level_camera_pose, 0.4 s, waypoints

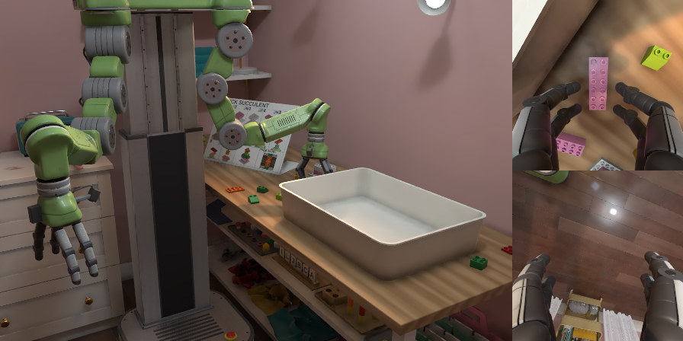R -388 469 874, 0 100 0, 75 0 -66, 126, tips 18 -74 147, 18 74 147, -18 74 147, -18 -74 147. L 198 572 1637, -4 99 -11, -92 0 39, 47, tips 19 31 147, 18 -31 147, -18 -31 147, -18 32 147. Base. Camera 627, 0 30 95, 100 1 0
R403617469500600500575500434126t500500500i500500500m500500500r500500500 L550643659496599489408500539047t500500500i500500500m500500500r500500500 B500500500

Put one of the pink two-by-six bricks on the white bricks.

L549648659495599489408500538040t500496500i500504500m500504500r500496500
